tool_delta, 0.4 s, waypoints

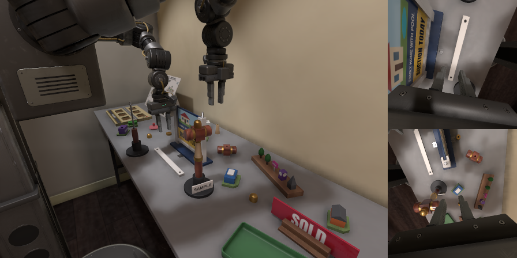R 72 186 688, 0 100 0, 85 0 53, 30. L -137 339 819, 6 100 -7, -84 1 -54, 31. Camera 489, -1 39 92, 100 3 0

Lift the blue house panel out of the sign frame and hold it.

R500500500 L484409379500517500500
